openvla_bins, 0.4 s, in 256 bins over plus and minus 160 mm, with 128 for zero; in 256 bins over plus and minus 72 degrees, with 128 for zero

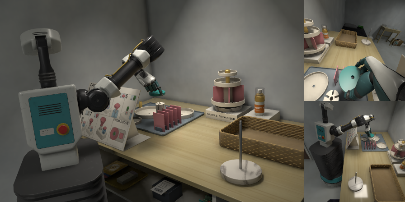R 27 -51 1583, 45 78 44, 49 20 -85, 57, tips 15 -3 125, 15 94 126, 6 45 63, -10 42 56, -22 41 51. Base. Camera 1399, -9 -96 -28

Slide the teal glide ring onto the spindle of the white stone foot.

128 117 123 128 128 128 110 128 128 128 128 128 128 128 128 128 128 128 128 128 128 128 128 128 128
